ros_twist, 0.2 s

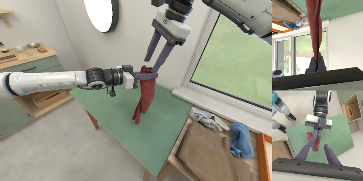R 535 -62 444, 15 29 -95, 90 37 25, 60. L 551 -85 379, 41 -89 -21, 89 44 -12, 5. Base. Head 0 41. Camera 154 0 630, 75 0 -66, 0 -100 0

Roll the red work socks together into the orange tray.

right_twist: {linear: {x: 0.026, y: -0.051, z: 0.110}, angular: {x: 0.00, y: 0.00, z: 0.00}}
right_gripper: {position: 0.072}
left_twist: {linear: {x: 0.000, y: 0.000, z: 0.000}, angular: {x: 0.00, y: 0.00, z: 0.00}}
left_gripper: {position: 0.000}
cmd_vel: {linear: {x: 0.000, y: 0.000}, angular: {z: 0.00}}
head: {pan: 0.00, tilt: 0.00}
